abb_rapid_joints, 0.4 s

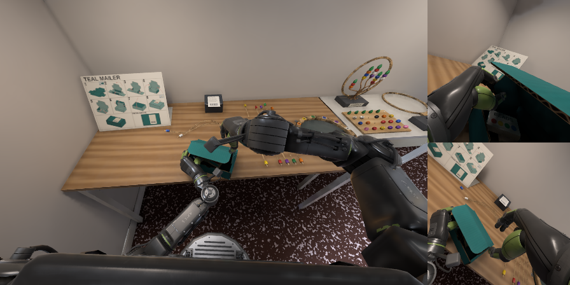R joints 70 31 -68 134 39 -98 70, 409 -37 1047, 17 5 -98, 94 29 17, 46, tips 15 17 124, 24 77 125, 6 77 125, -10 41 66, -21 40 60. L joints 2 2 -41 90 -90 -74 151, 492 112 883, 97 1 -26, -11 -90 -43, 0, tips 21 -44 122, 25 -57 126, 6 -51 125, -10 -43 55, -22 -42 51. Torso joints 453. Base. Head 2 50. Camera 98 2 1417, 64 2 -77, 4 -100 0
T_ROB_R: MoveAbsJ [70.3,30.7,-67.8,134.4,38.6,-98.4,70.2], vmax, fine, tool0;
T_ROB_R: g_MoveTo 45.6;
T_ROB_R: Set_thumb [15.0,16.6,124.4];
T_ROB_R: Set_index [23.8,77.1,125.2];
T_ROB_R: Set_middle [6.0,77.3,125.4];
T_ROB_R: Set_ring [-9.6,40.5,66.3];
T_ROB_R: Set_little [-21.0,39.6,59.5];
T_ROB_L: MoveAbsJ [2.1,1.8,-41.1,89.9,-90.4,-74.2,150.6], vmax, fine, tool0;
T_ROB_L: g_MoveTo 0.0;
T_ROB_L: Set_thumb [20.9,-43.8,122.3];
T_ROB_L: Set_index [24.9,-57.1,126.2];
T_ROB_L: Set_middle [6.3,-50.8,124.7];
T_ROB_L: Set_ring [-9.9,-43.0,55.5];
T_ROB_L: Set_little [-21.9,-41.9,50.9];
Set_torso [452.6];
Set_base [0.0,0.0,0.0];
Set_head [2.0,50.0];

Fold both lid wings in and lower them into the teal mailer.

T_ROB_R: MoveAbsJ [70.3,30.7,-67.8,134.4,38.5,-98.3,70.2], vmax, fine, tool0;
T_ROB_R: g_MoveTo 45.9;
T_ROB_R: Set_thumb [14.8,16.4,124.4];
T_ROB_R: Set_index [23.8,77.6,125.2];
T_ROB_R: Set_ring [-9.7,40.6,66.5];
T_ROB_R: Set_little [-20.7,39.6,59.5];
T_ROB_L: MoveAbsJ [7.4,-1.1,-43.7,81.9,-90.6,-84.1,151.6], vmax, fine, tool0;
T_ROB_L: Set_thumb [10.5,-69.0,108.6];
T_ROB_L: Set_index [20.9,-41.0,119.2];
T_ROB_L: Set_middle [4.4,-35.8,114.7];
T_ROB_L: Set_ring [-10.0,-43.0,55.4];
T_ROB_L: Set_little [-21.6,-41.9,50.9];
Set_base [0.1,-0.1,0.0];
